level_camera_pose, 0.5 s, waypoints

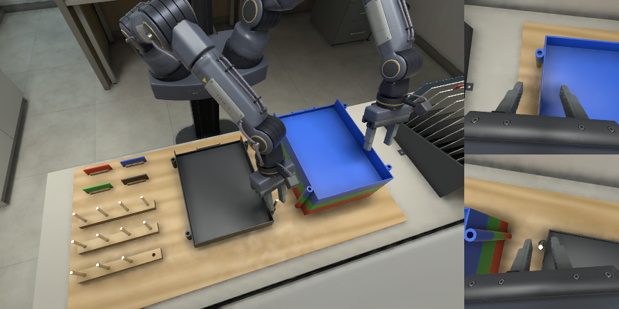R 138 633 239, 23 91 -36, -85 0 -53, 30. L 446 578 403, 12 91 -40, -96 0 -28, 60. Base. Camera 749, 2 85 52, 100 -3 0
R535658310523591464415500447030 L612645351512591460404500472060 B500500500

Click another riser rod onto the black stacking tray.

R530646309522591464415500448030
